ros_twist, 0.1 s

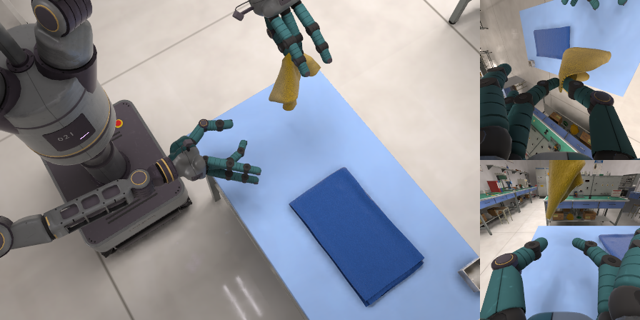R 484 465 966, 1 99 -14, 100 -1 1, 60, tips 0 -45 232, 37 165 206, 0 43 235, -37 164 207. L 481 690 1255, 61 0 -79, -79 0 -61, 1, tips 0 18 232, 37 -124 232, 0 -11 236, -37 -124 232. Camera 1093 176 2396, -34 17 -93, 54 84 -5

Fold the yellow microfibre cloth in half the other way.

right_twist: {linear: {x: 0.000, y: 0.000, z: 0.000}, angular: {x: 0.00, y: 0.00, z: 0.00}}
right_gripper: {position: 0.060}
right_thumb: {thumb_x: 0.000, thumb_y: 0.000, thumb_z: 0.000}
right_index: {index_x: 0.000, index_y: 0.000, index_z: 0.000}
right_middle: {middle_x: 0.000, middle_y: 0.000, middle_z: 0.000}
right_ring: {ring_x: 0.000, ring_y: 0.000, ring_z: 0.000}
left_twist: {linear: {x: 0.000, y: 0.000, z: 0.000}, angular: {x: 0.00, y: 0.00, z: 0.00}}
left_gripper: {position: 0.000}
left_thumb: {thumb_x: 0.000, thumb_y: 0.000, thumb_z: 0.000}
left_index: {index_x: 0.000, index_y: 0.000, index_z: 0.000}
left_middle: {middle_x: 0.000, middle_y: 0.000, middle_z: 0.000}
left_ring: {ring_x: 0.000, ring_y: 0.000, ring_z: 0.000}
